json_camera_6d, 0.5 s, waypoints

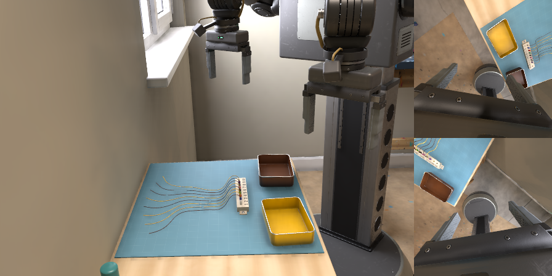R 58 -166 1041, 6 92 39, -72 -23 66, 110. L 238 -8 693, 6 92 39, -72 -23 66, 110. Camera 1265, -6 -92 -38
{"right": {"position": [0.058, -0.166, 1.041], "rotation": [-0.694, 0.317, -0.647, -0.717, -0.228, 0.659], "gripper": 0.110}, "left": {"position": [0.238, -0.008, 0.693], "rotation": [-0.694, 0.316, -0.647, -0.718, -0.229, 0.658], "gripper": 0.110}}

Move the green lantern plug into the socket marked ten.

{"right": {"position": [0.061, -0.121, 1.060], "rotation": [-0.694, 0.315, -0.647, -0.717, -0.228, 0.659], "gripper": 0.110}, "left": {"position": [0.241, 0.038, 0.712], "rotation": [-0.694, 0.315, -0.647, -0.717, -0.229, 0.658], "gripper": 0.110}}
